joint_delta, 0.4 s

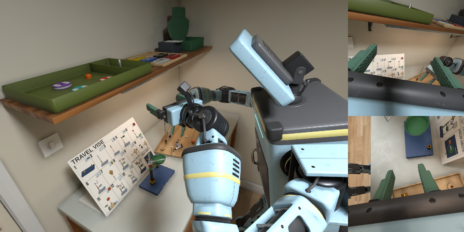R joints 78 56 -63 101 -74 70 -42, 482 -205 195, 7 65 -76, 98 -17 -6, 47. L joints 95 52 -46 132 56 -53 -133, 450 105 526, 73 -68 -7, -68 -74 1, 110. Torso joints 495. Base. Camera 294 649 782, 20 -85 -48, -98 -21 -4

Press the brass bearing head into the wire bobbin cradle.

R347608518513563413286500 L500500500500500499500500 B500500500
